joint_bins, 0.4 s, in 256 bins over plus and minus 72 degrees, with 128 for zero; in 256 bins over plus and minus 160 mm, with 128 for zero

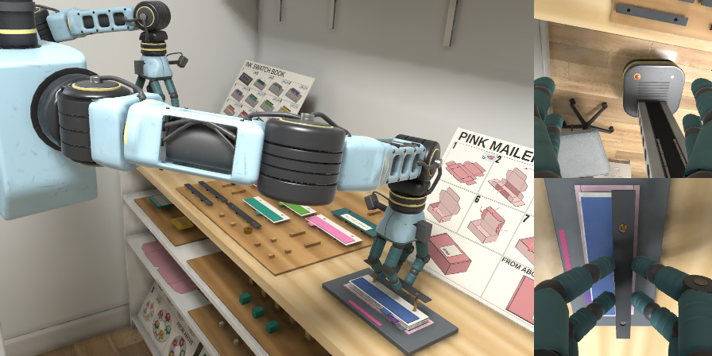R joints 88 67 -101 79 92 -78 21, 499 -446 65, -1 0 -100, 99 -16 -1, 13, tips 19 -14 131, 19 15 130, -19 15 130, -19 -15 130. L joints 109 60 -93 116 -76 98 -33, 416 222 237, 0 0 -100, 0 -100 0, 112, tips 19 66 131, 19 -66 131, -19 -66 131, -19 66 131. Torso joints 671. Base. Camera -190 -854 538, 63 69 -36, 75 -66 4

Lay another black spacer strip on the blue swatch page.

132 128 121 128 130 130 128 0 128 128 128 128 128 128 128 128 128 128 128 128 128 128 128 128 128 128 128 255 128 128 128 128 128 128 128 128 128 128 128 128 127 128 128 128
